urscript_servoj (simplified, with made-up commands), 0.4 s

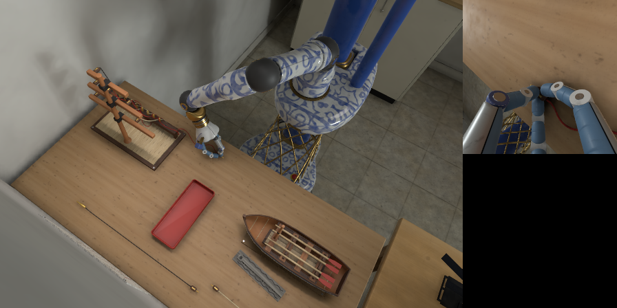R joints 10 65 -41 97 70 77 11, 451 -163 15, 9 56 -82, -11 -81 -57, 7, tips 0 -10 145, 11 3 146, -12 4 145. Torso joints 591. Base. Camera 964 157 1152, -42 -22 -88, -55 84 6
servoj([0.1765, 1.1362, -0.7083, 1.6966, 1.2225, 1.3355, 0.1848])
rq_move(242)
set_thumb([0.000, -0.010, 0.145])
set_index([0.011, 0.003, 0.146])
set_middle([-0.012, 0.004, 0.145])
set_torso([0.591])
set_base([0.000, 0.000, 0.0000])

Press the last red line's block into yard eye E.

servoj([0.1653, 1.1097, -0.7229, 1.7109, 1.2094, 1.3460, 0.1949])
rq_move(255)
set_thumb([0.000, 0.001, 0.139])
set_index([-0.007, -0.003, 0.135])
set_middle([0.006, -0.003, 0.135])
set_base([0.000, 0.000, -0.0001])
